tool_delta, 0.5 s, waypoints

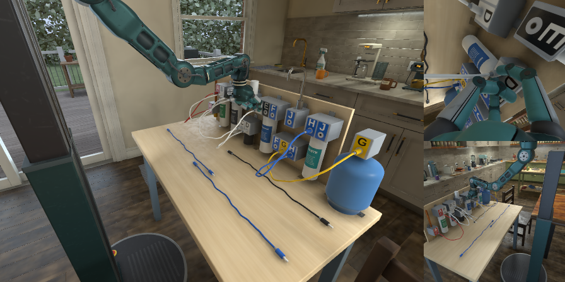R 205 329 950, 59 75 30, 67 -66 34, 23, tips 0 29 107, 11 7 149, -15 9 153. Base. Camera 579, 0 46 89, 100 0 0

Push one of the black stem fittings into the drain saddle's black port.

R500499499500500500505t500500500i504503503m499501500 B500500500
